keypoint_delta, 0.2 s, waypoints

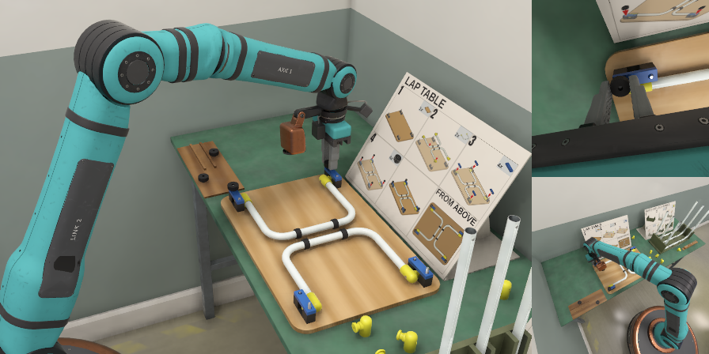R 148 785 1301, 0 100 0, 39 0 -92, 25. Camera 1546, -1 54 84, 100 1 0

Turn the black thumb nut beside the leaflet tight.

R499501500519499479482499521
